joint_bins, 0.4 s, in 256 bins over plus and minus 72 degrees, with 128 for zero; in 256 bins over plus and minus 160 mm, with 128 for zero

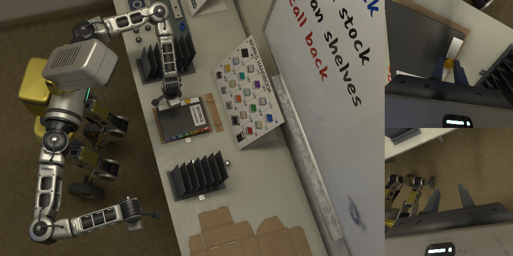R joints 84 86 -76 111 -87 98 6, 355 -414 246, 0 0 -100, 34 -94 0, 44. L joints 90 36 -116 106 82 -65 -75, 400 141 71, 0 0 -100, -55 84 0, 24. Torso joints 398. Base. Camera 501 -643 1916, 1 35 -94, 99 15 6

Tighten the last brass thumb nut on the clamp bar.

128 128 128 128 128 128 128 103 130 127 126 128 130 129 43 0 128 128 128 128
